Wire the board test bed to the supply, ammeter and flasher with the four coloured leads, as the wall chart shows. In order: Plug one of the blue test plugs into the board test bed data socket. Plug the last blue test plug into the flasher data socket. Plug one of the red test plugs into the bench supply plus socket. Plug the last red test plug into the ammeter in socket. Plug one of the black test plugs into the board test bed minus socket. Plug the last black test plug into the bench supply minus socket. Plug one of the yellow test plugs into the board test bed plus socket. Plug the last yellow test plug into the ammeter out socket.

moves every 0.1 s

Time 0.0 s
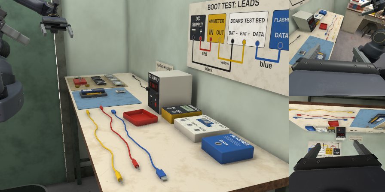C515 R412512457576558529458509590110e317448492 L402511564540550423414492450110e309446607

hold
B500498500
B501492500
R500500499 B503484500
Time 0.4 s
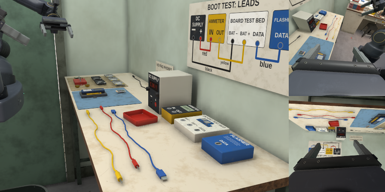C515 R412512455576558529459510590110e318448491 L403511563540550423414492450110e309446606

B505476500
B507468500
B508461500
B509453500
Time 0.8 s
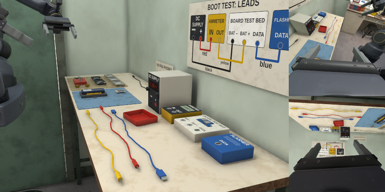C515 R420512442576558529459509590110e325448480 L411511550540550423414492450110e316446595

B509448500
B511442499
B511439499
B512434500
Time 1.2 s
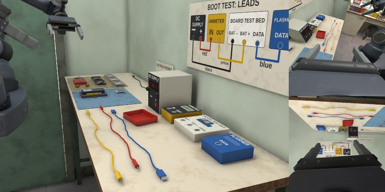C515 R433512420576558529459509591110e337448459 L423511528540550423414492450110e328446574

B513432500
B514428500
B514427500
B514428500
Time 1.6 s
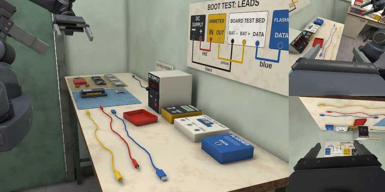C515 R448512394576558529459509591110e352448433 L439511502540550423414492450110e343446548

L499499500 B514428499
B513431499
B512433500
B512437500
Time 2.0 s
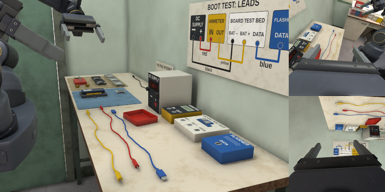C515 R463512368576558529459509591110e367448407 L454511476540550423414492450110e359446522

B511441500
B510446500
B509453500
B508458500
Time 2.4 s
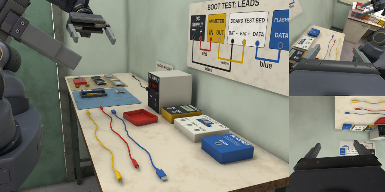C515 R474512349576558529459509591110e379448387 L465511456540550423414492450110e370446501

B506467499
B505474499
B504481500
B502490501
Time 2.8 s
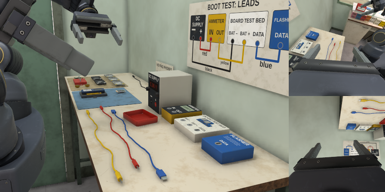C515 R479513339576558529459509591110e385448376 L470511447540550423414492450110e376446491

hold
hold
hold
hold
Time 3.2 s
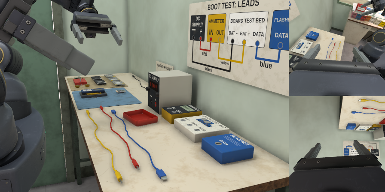C515 R479512340576558529459509591110e385448376 L470511447540550423414492450110e377446490

hold
R501506502498495501496 L500506500504505499495
R502513505495489502493 L501512500507510498492
R503519508493485503500 L503517500509513497500
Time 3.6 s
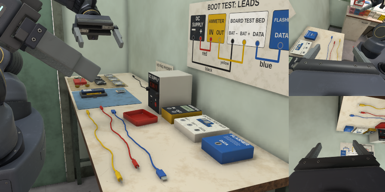C515 R480516341572561533449512585103e386447372 L470514447534554423409497458110e380446491

R503521509492483504496 L502519500510515497500
R503521510492482504500 L501519502511516497500
R502521510492481503500 L501519503510517497495
R501522510493481503500 L501518504509517498500
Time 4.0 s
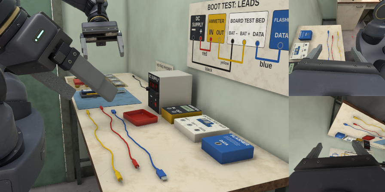C515 R481525345558569543428518567101e393445363 L471522448518564426402506481097e390446492

R501521510493482502495 L500518505509516498500
R501520510492482502500 L500517505508516497500
R500519510492481501500 L499515506508515497495
R500518510493481501500 L499514507507515498500
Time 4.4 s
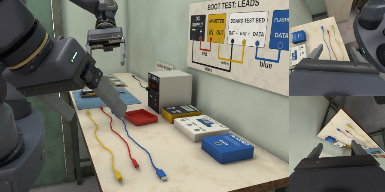C515 R482534350543575550412522543096e400444355 L471529451504572431401510504092e400448492

R499518510493482501496 L499514507507516498500
R499517510493482501500 L499514508506516498500
R498516510493481501500 L498513508506515498496
R498516509494481500500 L498513508505515498500
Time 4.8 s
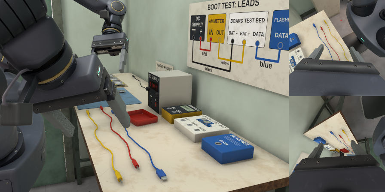C515 R481541354528581552404524515092e408444349 L471535454491578438405512528088e408449492

R497516509494481500496 L498512509505515498500
R498515509494482500500 L498512510505514499500
R497515508493482500500 L497511510505515499495
R497515508494481499500 L498511509505515499500
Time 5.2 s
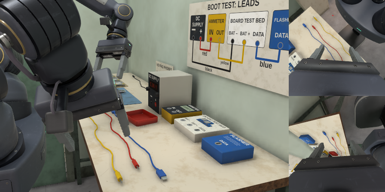C515 R481548358514586550404524486088e416444345 L471540458480582447413511549083e414452492

R497514508494481499496 L498510510504515499500
R497513508494481499500 L498509510504515499500
R497512507494481499500 L497509511503514499496
R497512506495480499500 L498509510503514499500
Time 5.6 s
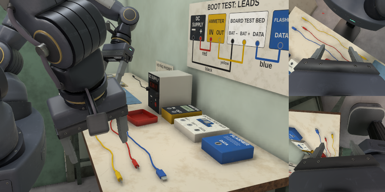C515 R480554361502589545412523458084e423445342 L470544462471585456426509567079e420454492

R498512506495481499497 L498508510503514500500
R497512506495481499500 L498508510503514500500
R497512506495481499500 L497508511503514499496
R497511505495481499500 L497507511503514499500
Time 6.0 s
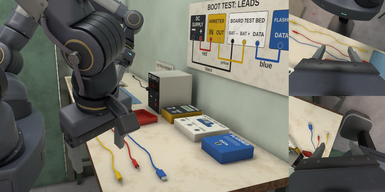C515 R479559363491592537428520434081e431447340 L470548467464587467441506581075e424456491

R498510505495480499496 L498507511503514500500
R498510505495481499500 L498507511502514500500
R499509504495481499500 L498507511502514500496
R499509504495480499500 L498506511502514500500
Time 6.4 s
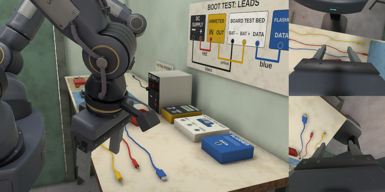C515 R479563365483595527450515415077e438448339 L469551471458588478459503591071e427458491

R499508504495480499496 L498505510502513500500
R499508503495481499500 L498505510502513501500
R500508503496481499500 L498505510502513501496
R500508503496481500500 L498506510501514501500
